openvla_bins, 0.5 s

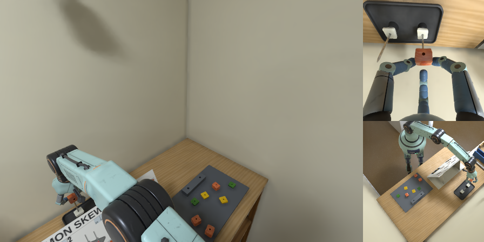R -448 288 672, -37 67 64, -88 -3 -48, 26, tips 0 -25 146, 23 13 146, -11 7 142. Base. Camera 738, 0 -88 -47

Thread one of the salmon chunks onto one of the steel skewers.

183 90 147 100 157 152 21 128 128 128 128 128 128 128 128 128 128 128 128
